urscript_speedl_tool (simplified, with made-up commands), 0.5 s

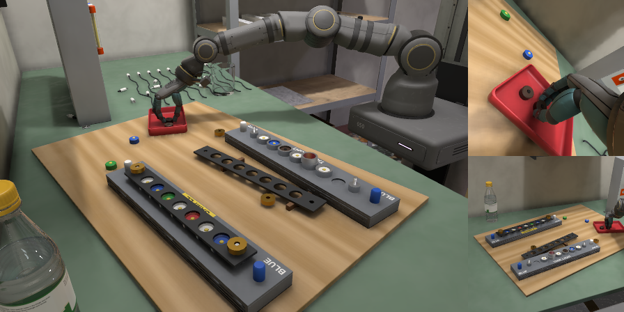R -196 379 945, -7 100 1, -97 -7 -22, 18, tips 13 22 105, 18 52 105, 4 53 105. Base. Camera 411, -1 47 88, 100 3 0

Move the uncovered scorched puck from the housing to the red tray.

speedl(in_tool([0.000, 0.001, -0.009, 0.00, 0.00, 0.00]), a=5)
rq_move(188)
set_thumb([-0.003, -0.025, 0.006])
set_index([0.001, 0.017, 0.005])
set_middle([0.000, 0.009, 0.002])
set_base([0.000, 0.000, 0.000])
